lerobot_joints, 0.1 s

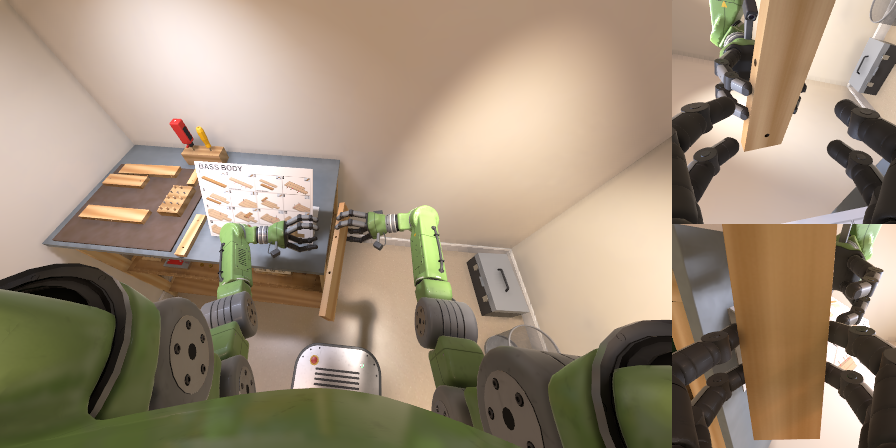R joints 2 -11 62 34 103 -107 -61, 511 22 153, 3 93 -37, 1 37 93, 56, tips 18 -36 146, 18 36 146, -18 35 146, -18 -35 146. L joints 25 -13 56 33 125 -127 -50, 483 117 150, 19 -97 -12, -20 8 -98, 75, tips 19 46 146, 18 -45 146, -18 -45 146, -18 45 146. Torso joints 815. Base. Camera 103 8 799, 55 5 -83, 10 -100 0
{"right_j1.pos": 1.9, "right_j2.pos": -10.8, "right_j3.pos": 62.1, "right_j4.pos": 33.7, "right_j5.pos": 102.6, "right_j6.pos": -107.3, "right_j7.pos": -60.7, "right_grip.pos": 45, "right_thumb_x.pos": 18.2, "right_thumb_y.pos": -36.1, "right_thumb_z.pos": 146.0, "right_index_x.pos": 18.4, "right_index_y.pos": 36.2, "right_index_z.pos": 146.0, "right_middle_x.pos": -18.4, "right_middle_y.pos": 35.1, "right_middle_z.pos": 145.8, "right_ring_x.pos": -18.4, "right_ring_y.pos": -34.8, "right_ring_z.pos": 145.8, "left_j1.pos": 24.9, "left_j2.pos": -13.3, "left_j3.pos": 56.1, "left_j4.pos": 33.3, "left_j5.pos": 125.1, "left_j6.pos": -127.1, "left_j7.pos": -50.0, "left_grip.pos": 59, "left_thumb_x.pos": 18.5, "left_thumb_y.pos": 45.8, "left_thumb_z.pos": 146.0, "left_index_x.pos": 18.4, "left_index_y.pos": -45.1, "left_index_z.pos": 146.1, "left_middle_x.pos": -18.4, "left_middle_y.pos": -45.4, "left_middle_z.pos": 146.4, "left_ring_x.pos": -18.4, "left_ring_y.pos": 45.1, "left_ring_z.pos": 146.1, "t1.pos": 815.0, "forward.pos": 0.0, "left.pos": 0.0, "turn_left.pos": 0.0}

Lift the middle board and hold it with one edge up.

{"right_j1.pos": 5.5, "right_j2.pos": 0.7, "right_j3.pos": 50.9, "right_j4.pos": 24.5, "right_j5.pos": 116.1, "right_j6.pos": -113.3, "right_j7.pos": -67.3, "right_grip.pos": 33, "right_thumb_x.pos": 18.0, "right_thumb_y.pos": -7.7, "right_thumb_z.pos": 137.9, "right_index_x.pos": 19.4, "right_index_y.pos": -6.5, "right_index_z.pos": 129.2, "right_middle_x.pos": -17.4, "right_middle_y.pos": -6.9, "right_middle_z.pos": 129.9, "right_ring_x.pos": -17.4, "right_ring_y.pos": 7.2, "right_ring_z.pos": 128.8, "left_j1.pos": 21.3, "left_j2.pos": -15.8, "left_j3.pos": 55.8, "left_j4.pos": 34.3, "left_j5.pos": 130.5, "left_j6.pos": -131.3, "left_j7.pos": -53.8, "left_grip.pos": 60, "left_thumb_x.pos": 18.5, "left_thumb_y.pos": 46.0, "left_thumb_z.pos": 146.0, "left_index_x.pos": 18.4, "left_index_y.pos": -45.0, "left_index_z.pos": 146.2, "left_middle_x.pos": -18.4, "left_middle_y.pos": -45.4, "left_middle_z.pos": 146.4, "left_ring_x.pos": -18.4, "left_ring_y.pos": 45.3, "left_ring_z.pos": 146.1, "t1.pos": 815.1, "forward.pos": 0.1, "left.pos": -0.1, "turn_left.pos": 0.0}
